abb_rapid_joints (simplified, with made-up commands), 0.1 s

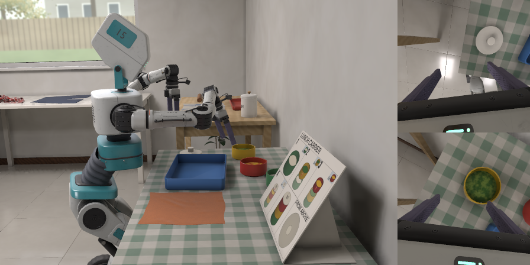R joints 87 12 -74 80 -114 95 -117, 580 -27 91, 34 0 -94, 0 -100 0, 128. L joints 113 51 -85 117 -66 103 -110, 360 200 174, 0 0 -100, 0 -100 0, 128. Torso joints 209. Base. Camera -161 -1843 571, 30 93 -22, 95 -31 -3
T_ROB_R: MoveAbsJ [87.1,12.1,-74.5,79.5,-113.9,95.3,-117.0], v10, fine, tool0;
T_ROB_R: g_MoveTo 128.0;
T_ROB_L: MoveAbsJ [113.0,50.5,-85.1,117.5,-66.0,102.8,-109.7], v10, fine, tool0;
T_ROB_L: g_MoveTo 128.0;
Set_torso [209.4];
Set_base [0.0,0.0,0.0];

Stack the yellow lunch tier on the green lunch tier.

T_ROB_R: MoveAbsJ [87.4,12.9,-74.5,76.0,-113.8,93.7,-120.9], v150, fine, tool0;
